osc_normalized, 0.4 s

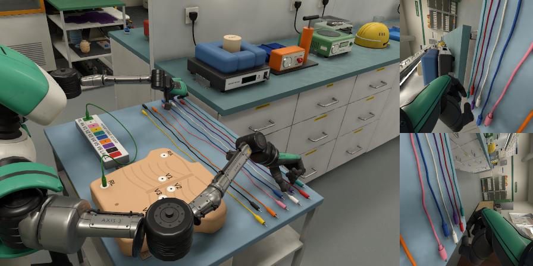R 768 -360 882, 19 -57 -80, 95 32 0, 6, tips 18 32 106, 18 62 108, 7 43 74, -10 40 66, -21 39 59. L 768 312 882, 16 66 -73, -98 22 -2, 5, tips 17 -32 107, 18 -62 108, 6 -43 74, -10 -40 66, -21 -39 60. Base. Camera 103 -790 1523, 50 68 -53, 82 -57 5

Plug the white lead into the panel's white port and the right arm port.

[0.010, -0.059, -0.146, 0.001, -0.001, -0.076, 0.86, 0.000, 0.000, 0.000, 0.000, 0.000, 0.000, 0.000, 0.000, 0.000, 0.000, 0.000, 0.000, 0.000, 0.000, 0.000, 0.020, 0.035, -0.148, 0.001, -0.002, 0.088, 0.97, 0.001, -0.008, -0.008, 0.000, 0.013, -0.007, 0.000, 0.000, -0.007, -0.006, 0.000, -0.001, 0.005, 0.000, -0.001, 0.000, 0.000, 0.000]
